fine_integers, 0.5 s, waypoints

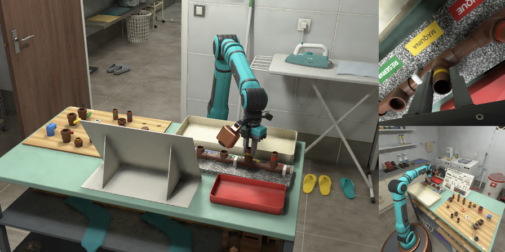R 486 576 954, 0 0 -100, -5 100 0, 24. Base. Camera 1664 1472 1811, -61 -65 -46, -73 68 2
48576,57561,95429,807,-31400,-21,2404,0,0,0

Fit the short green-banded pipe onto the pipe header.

48543,57445,96912,829,-31462,73,4004,0,47,-6
